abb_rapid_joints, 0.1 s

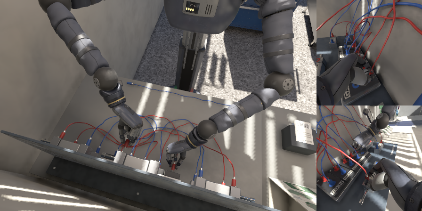R joints 90 48 -109 101 63 -23 -40, 627 -146 254, 74 -8 -67, -2 99 -15, 2, tips 16 36 124, 15 60 126, 7 45 63, -11 43 56, -22 42 51. L joints 47 24 -76 74 44 -25 -57, 629 31 61, 74 5 -67, 7 99 15, 2, tips 15 -35 125, 16 -59 126, 7 -45 63, -10 -43 56, -22 -42 51. Torso joints 864. Base. Camera 780 11 848, -46 -13 -88, -24 97 -1
T_ROB_R: MoveAbsJ [90.3,47.8,-108.6,101.0,63.4,-22.6,-40.2], vmax, fine, tool0;
T_ROB_R: g_MoveTo 1.7;
T_ROB_R: Set_thumb [15.5,35.8,124.4];
T_ROB_R: Set_index [15.5,60.2,125.8];
T_ROB_R: Set_middle [6.8,44.9,63.2];
T_ROB_R: Set_ring [-10.5,43.0,56.2];
T_ROB_R: Set_little [-21.7,41.7,50.9];
T_ROB_L: MoveAbsJ [47.4,23.9,-76.0,74.4,44.2,-24.6,-56.5], vmax, fine, tool0;
T_ROB_L: g_MoveTo 2.0;
T_ROB_L: Set_thumb [14.9,-34.7,124.7];
T_ROB_L: Set_index [16.4,-58.8,125.7];
T_ROB_L: Set_middle [6.8,-44.5,63.4];
T_ROB_L: Set_ring [-9.9,-43.0,56.0];
T_ROB_L: Set_little [-21.9,-41.9,50.9];
Set_torso [863.7];
Set_base [0.0,0.0,0.0];

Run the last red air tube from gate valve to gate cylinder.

T_ROB_R: MoveAbsJ [90.3,47.9,-108.6,101.1,63.4,-22.7,-40.1], vmax, fine, tool0;
T_ROB_R: g_MoveTo 0.4;
T_ROB_R: Set_thumb [16.9,44.5,121.4];
T_ROB_R: Set_index [16.7,51.8,122.8];
T_ROB_R: Set_middle [6.8,44.9,63.4];
T_ROB_R: Set_ring [-10.7,43.1,55.9];
T_ROB_R: Set_little [-21.2,41.7,51.1];
T_ROB_L: g_MoveTo 0.3;
T_ROB_L: Set_thumb [15.5,-43.8,122.2];
T_ROB_L: Set_index [17.6,-49.8,122.8];
T_ROB_L: Set_ring [-10.0,-43.2,55.8];
T_ROB_L: Set_little [-21.4,-41.6,50.6];
